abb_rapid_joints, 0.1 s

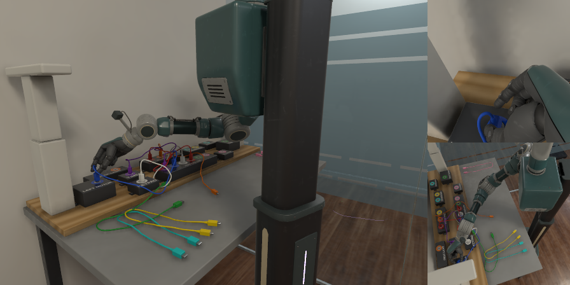R joints 45 0 -76 84 25 -45 81, 453 324 114, -21 64 -74, 96 29 -3, 13, tips 15 27 124, 15 67 126, 6 43 74, -10 40 66, -22 40 59. Torso joints 755. Base. Camera -465 428 402, 83 -51 -23, -53 -85 -1
MoveAbsJ [44.5,0.2,-75.8,84.1,24.9,-45.3,81.0], vmax, fine, tool0;
g_MoveTo 13.5;
Set_thumb [14.6,26.7,124.2];
Set_index [15.0,67.0,125.9];
Set_middle [6.1,43.3,74.1];
Set_ring [-9.6,40.3,66.3];
Set_little [-21.7,39.6,59.2];
Set_torso [754.7];
Set_base [0.0,0.0,0.0];

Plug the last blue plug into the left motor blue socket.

MoveAbsJ [48.9,-1.6,-79.2,83.7,24.7,-50.8,80.2], vmax, fine, tool0;
g_MoveTo 13.2;
Set_thumb [14.8,27.0,124.2];
Set_index [14.6,67.1,125.9];
Set_middle [5.8,43.5,73.6];
Set_little [-21.6,39.6,58.5];
Set_base [-0.1,0.0,0.0];
